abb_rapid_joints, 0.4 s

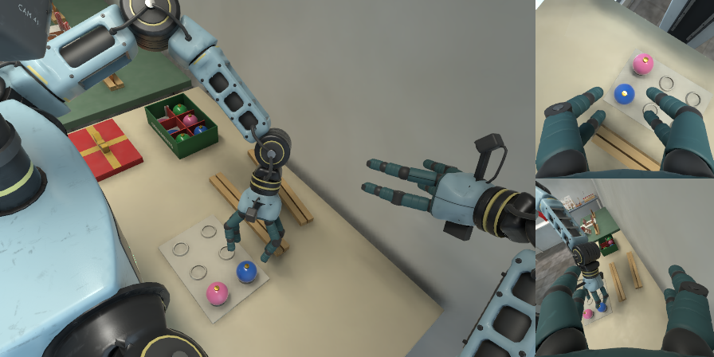R joints 52 49 -19 90 -66 88 -118, 520 -199 355, 14 88 -45, 91 -29 -30, 112, tips 19 -66 131, 19 66 131, -19 66 131, -19 -66 131. L joints 113 5 -131 96 -28 50 173, 342 -48 108, -40 -26 -88, -55 84 0, 55, tips 19 36 131, 19 -36 131, -19 -35 131, -19 36 131. Torso joints 699. Base. Camera 103 -323 743, 46 48 -75, 77 -63 7
T_ROB_R: MoveAbsJ [51.7,48.5,-19.5,89.7,-66.3,88.2,-118.5], vmax, fine, tool0;
T_ROB_R: g_MoveTo 111.7;
T_ROB_R: Set_thumb [18.6,-65.9,131.1];
T_ROB_R: Set_index [18.6,65.7,131.2];
T_ROB_R: Set_middle [-18.6,65.7,131.2];
T_ROB_R: Set_ring [-18.6,-65.7,131.2];
T_ROB_L: MoveAbsJ [113.4,5.3,-131.1,95.6,-28.2,50.1,172.7], vmax, fine, tool0;
T_ROB_L: g_MoveTo 55.5;
T_ROB_L: Set_thumb [18.6,35.9,131.3];
T_ROB_L: Set_index [18.6,-35.8,131.1];
T_ROB_L: Set_middle [-18.6,-35.5,131.1];
T_ROB_L: Set_ring [-18.6,35.8,131.2];
Set_torso [699.0];
Set_base [0.0,0.0,0.0];

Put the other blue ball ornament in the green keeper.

T_ROB_L: MoveAbsJ [113.5,3.8,-131.6,96.0,-27.3,48.5,172.6], vmax, fine, tool0;
T_ROB_L: g_MoveTo 55.8;
T_ROB_L: Set_thumb [18.6,35.3,131.4];
T_ROB_L: Set_index [18.6,-35.5,131.1];
T_ROB_L: Set_middle [-18.6,-35.6,131.0];
T_ROB_L: Set_ring [-18.6,35.6,131.2];
Set_base [-0.2,-0.1,0.0];
